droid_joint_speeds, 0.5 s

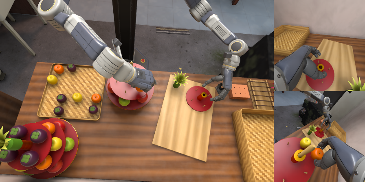R joints -7 84 -72 36 104 -77 -61, 557 129 229, 0 0 -100, -18 98 0, 40, tips 14 19 124, 24 74 125, 6 74 125, -10 43 56, -22 42 50. L joints 85 48 -62 69 80 -58 1, 516 484 116, 27 -56 -79, -90 -43 0, 65, tips 15 -7 125, 24 -87 125, 7 -86 126, -10 -40 66, -22 -39 60. Torso joints 615. Base. Camera 820 94 809, -37 3 -93, -6 100 6

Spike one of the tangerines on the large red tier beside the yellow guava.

[-0.02, -0.11, -0.07, -0.03, 0.02, 0.11, -0.08, 0.74, 0.000, 0.000, 0.000, 0.000, 0.000, 0.000, 0.000, 0.000, 0.000, 0.000, 0.000, 0.000, 0.000, 0.000, 0.000, -0.01, 0.00, 0.00, -0.02, 0.00, 0.01, -0.01, 0.32, 0.000, 0.000, 0.000, 0.000, 0.000, 0.000, 0.000, 0.000, 0.000, 0.000, 0.000, 0.000, 0.000, 0.000, 0.000, 0.003, 0.000, 0.000, 0.000]
